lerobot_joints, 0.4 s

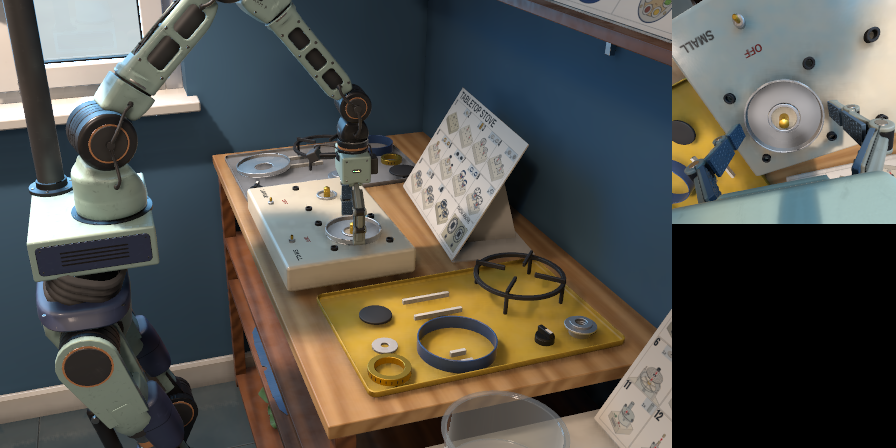R joints -13 39 -11 104 12 38 3, 520 33 910, 0 0 -100, 14 99 0, 134. Torso joints 414. Base. Camera 47 -1409 1667, 26 86 -44, 96 -29 -1
{"j1.pos": -12.5, "j2.pos": 39.3, "j3.pos": -11.2, "j4.pos": 104.1, "j5.pos": 11.6, "j6.pos": 37.6, "j7.pos": 2.6, "grip.pos": 97, "t1.pos": 414.4, "forward.pos": 0.0, "left.pos": 0.0, "turn_left.pos": 0.0}

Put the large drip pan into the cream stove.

{"j1.pos": -19.0, "j2.pos": 33.3, "j3.pos": -12.8, "j4.pos": 104.2, "j5.pos": 10.3, "j6.pos": 43.3, "j7.pos": 7.9, "grip.pos": 68, "t1.pos": 414.1, "forward.pos": 0.0, "left.pos": -0.2, "turn_left.pos": 0.0}
